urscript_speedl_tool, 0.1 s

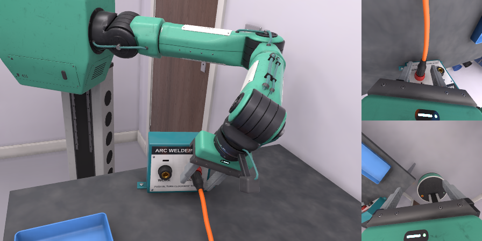R -401 194 440, 0 100 0, -98 0 21, 110. L 66 368 492, -36 88 30, -93 -34 -12, 49. Base. Camera 430, 3 43 90, 100 -8 0

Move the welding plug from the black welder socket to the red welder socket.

speedl(in_tool([0.000, 0.000, 0.000, 0.00, 0.00, 0.00]), a=5) # right
rq_move(0) # right
speedl(in_tool([-0.003, 0.003, -0.087, 0.08, -0.05, -0.05]), a=5) # left
rq_move(101) # left
set_base([0.000, 0.000, 0.00])
